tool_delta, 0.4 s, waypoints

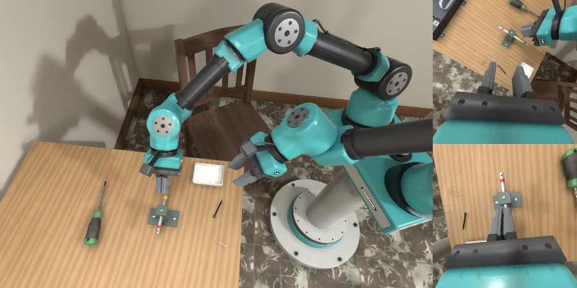R -114 701 308, -6 78 -62, -100 0 9, 2. L 81 561 286, -67 71 -19, -28 0 96, 34. Camera 824, 4 84 55, 100 -5 0

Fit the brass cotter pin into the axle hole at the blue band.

R492500480500500500502 L500500500
